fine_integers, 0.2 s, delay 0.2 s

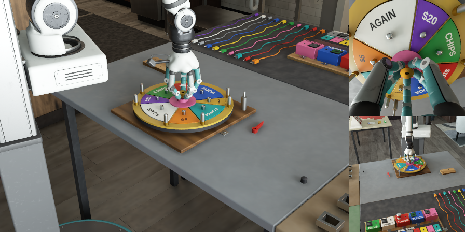R 431 -3 73, 0 0 -100, 92 39 0, 25, tips 0 -20 146, 19 -8 146, 13 16 146, -12 17 146, -19 -5 146. Base. Camera -118 -1170 725, 35 79 -50, 91 -42 -2
43118,-301,7293,-17337,-26182,-11,2506,0,-1962,14571,1873,-775,14596,1292,1601,14576,-1241,1745,14567,-1950,-500,14581,0,0,0

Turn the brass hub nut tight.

43184,-338,7329,-26621,-16676,-105,1045,0,-829,13964,196,-65,13602,224,303,13674,-244,379,13656,-256,-192,13681,-1,-1,-1
